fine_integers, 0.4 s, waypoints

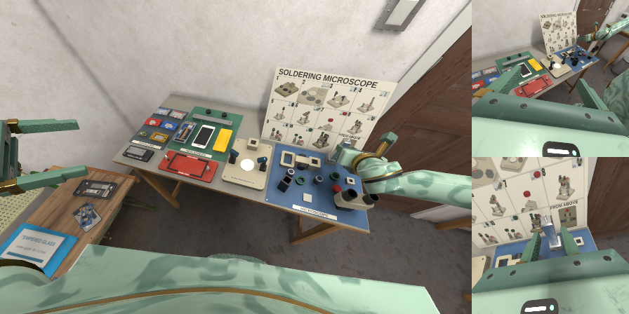R 528 -347 885, 83 -15 -53, -17 -98 0, 40. L 301 330 1097, 60 -70 -38, -78 -62 -10, 110. Base. Camera 150 8 1329, 56 6 -82, 11 -99 0
52839,-34713,88483,26703,-2363,14732,3970,30077,33049,109680,20494,-10764,14422,11000,0,0,0

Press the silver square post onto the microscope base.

54725,-34904,86602,26703,-2376,14736,3970,30076,33070,109672,20494,-10764,14422,11000,3,0,-2
